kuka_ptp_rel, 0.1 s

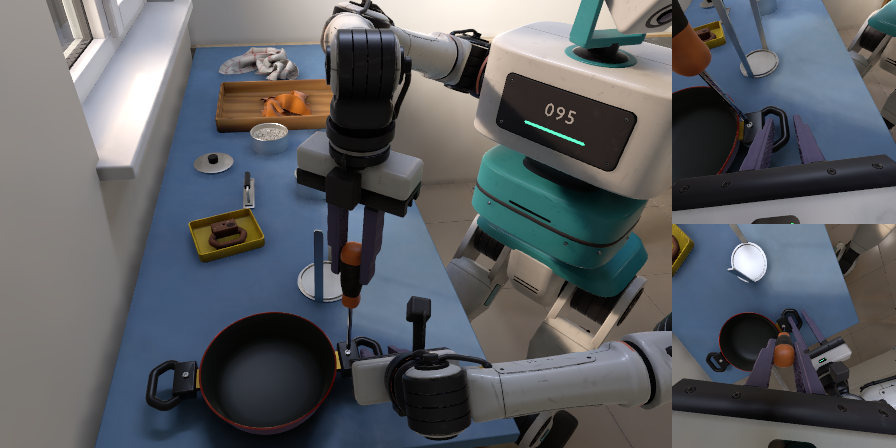R joints 110 6 -92 55 -74 102 -149, 542 -38 241, 0 0 -100, -34 94 0, 28. L joints 76 15 -80 51 -59 85 -91, 501 -10 46, -38 -60 -70, -84 54 0, 32. Torso joints 263. Base. Camera 856 266 660, -53 -57 -63, -74 67 2

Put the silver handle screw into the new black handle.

R: GRIP(18.4)
L: PTP_REL {A1 0.00, A2 -0.07, A3 -0.01, A4 -0.04, A5 -0.01, A6 -0.01, A7 0.02}
